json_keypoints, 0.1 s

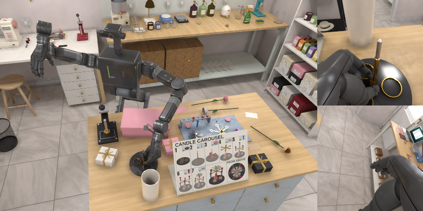R 481 -248 454, 0 0 -100, 100 0 0, 96, tips 15 -12 123, 21 106 124, 4 106 125, -13 107 122, -28 104 102. L 668 355 35, 30 -53 -79, -86 -50 1, 2, tips 17 -34 124, 16 -57 124, 7 -44 66, -10 -41 58, -21 -40 52. Base. Camera 1431 575 1186, -73 -14 -67, -21 98 2
{"right": {"points": [480.9, -248.3, 573.9, 423.1, -248.2, 453.8, 539.1, -248.3, 454.0], "thumb": [14.9, -12.0, 123.1], "index": [21.1, 105.6, 124.2], "middle": [3.9, 106.3, 125.3], "ring": [-12.5, 106.7, 121.6], "little": [-28.2, 104.3, 102.2]}, "left": {"points": [631.5, 418.7, 129.6, 658.7, 349.3, 35.0, 677.5, 360.3, 34.8], "thumb": [17.0, -33.6, 124.0], "index": [16.2, -57.2, 123.6], "middle": [6.8, -43.6, 65.6], "ring": [-9.7, -41.0, 57.9], "little": [-21.3, -40.2, 52.4]}, "base": [0.0, 0.0, 0.000]}

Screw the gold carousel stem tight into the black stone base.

{"right": {"points": [481.1, -248.1, 573.8, 423.3, -248.0, 453.8, 539.3, -248.0, 453.9]}, "left": {"points": [635.3, 421.3, 130.5, 659.3, 350.6, 36.1, 677.1, 359.6, 35.9], "thumb": [18.1, -64.4, 109.4], "index": [21.5, -31.8, 110.4], "middle": [6.7, -43.6, 64.6], "ring": [-9.8, -41.6, 57.0], "little": [-21.1, -40.6, 51.8]}}
